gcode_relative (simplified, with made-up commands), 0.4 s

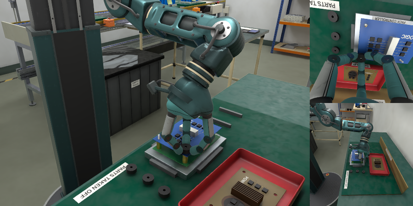R 497 71 82, 0 0 -100, 13 99 0, 19, tips 0 -19 152, 16 9 151, -15 8 151. Base. Camera 849 -243 428, -75 49 -46, 55 84 0

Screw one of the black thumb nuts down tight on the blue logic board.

G91 G1 X0.0 Y0.0 Z0.0 A0.0 B0.0 C0.0 S25.5
M100 (thumb) 0.0 -5.7 -0.1
M100 (index) 6.0 3.2 0.0
M100 (middle) -4.7 2.4 -0.2
